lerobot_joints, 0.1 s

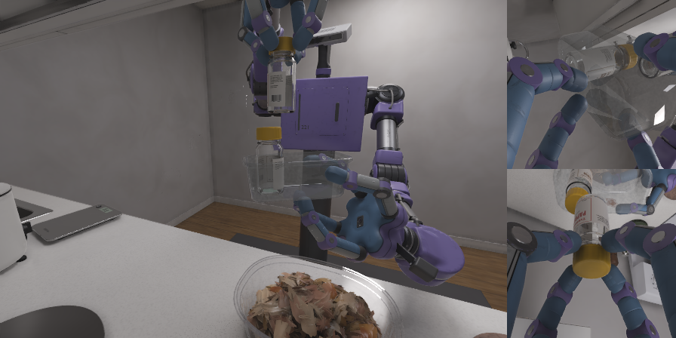R joints 96 -14 38 66 -149 11, 782 -50 467, 32 13 -94, 35 91 24, 35, tips 0 -28 179, 28 0 179, 1 27 178, -27 0 178. L joints 41 -4 50 -85 82 -80, 788 -3 245, 31 -81 50, 53 58 61, 67, tips 0 67 179, 19 0 173, 0 -20 173, -62 -2 179. Camera 1155 16 380, -93 -28 -25, -29 96 -1
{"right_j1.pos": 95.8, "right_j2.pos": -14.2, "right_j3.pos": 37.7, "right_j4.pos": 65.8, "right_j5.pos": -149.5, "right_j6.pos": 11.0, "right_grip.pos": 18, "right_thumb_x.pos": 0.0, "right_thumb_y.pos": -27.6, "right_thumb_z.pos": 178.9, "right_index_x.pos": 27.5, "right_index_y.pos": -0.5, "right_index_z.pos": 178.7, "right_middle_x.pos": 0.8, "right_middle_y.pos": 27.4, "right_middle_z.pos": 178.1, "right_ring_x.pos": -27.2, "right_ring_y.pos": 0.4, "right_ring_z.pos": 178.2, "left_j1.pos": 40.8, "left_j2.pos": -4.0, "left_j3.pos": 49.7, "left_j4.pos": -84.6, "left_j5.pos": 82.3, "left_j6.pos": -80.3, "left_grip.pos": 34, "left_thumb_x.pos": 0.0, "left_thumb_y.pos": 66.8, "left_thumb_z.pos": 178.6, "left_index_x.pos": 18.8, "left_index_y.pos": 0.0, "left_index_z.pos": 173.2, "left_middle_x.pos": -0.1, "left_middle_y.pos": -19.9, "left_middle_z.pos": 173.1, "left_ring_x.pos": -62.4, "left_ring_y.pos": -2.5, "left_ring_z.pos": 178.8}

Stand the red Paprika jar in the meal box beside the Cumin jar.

{"right_j1.pos": 94.3, "right_j2.pos": -16.8, "right_j3.pos": 37.4, "right_j4.pos": 63.2, "right_j5.pos": -145.5, "right_j6.pos": 5.7, "right_grip.pos": 11, "right_thumb_x.pos": 0.0, "right_thumb_y.pos": -22.8, "right_thumb_z.pos": 176.9, "right_index_x.pos": 19.7, "right_index_y.pos": -0.9, "right_index_z.pos": 175.9, "right_middle_x.pos": 1.2, "right_middle_y.pos": 22.3, "right_middle_z.pos": 176.1, "right_ring_x.pos": -21.5, "right_ring_y.pos": 0.8, "right_ring_z.pos": 175.6, "left_j1.pos": 40.8, "left_j2.pos": -4.0, "left_j3.pos": 49.8, "left_j4.pos": -84.5, "left_j5.pos": 82.3, "left_j6.pos": -80.4, "left_grip.pos": 26, "left_thumb_x.pos": 0.0, "left_thumb_y.pos": 57.2, "left_thumb_z.pos": 177.1, "left_index_x.pos": 19.3, "left_index_y.pos": 0.0, "left_index_z.pos": 173.3, "left_middle_x.pos": -2.9, "left_middle_y.pos": -18.7, "left_middle_z.pos": 172.6, "left_ring_x.pos": -48.2, "left_ring_y.pos": 6.6, "left_ring_z.pos": 176.5}
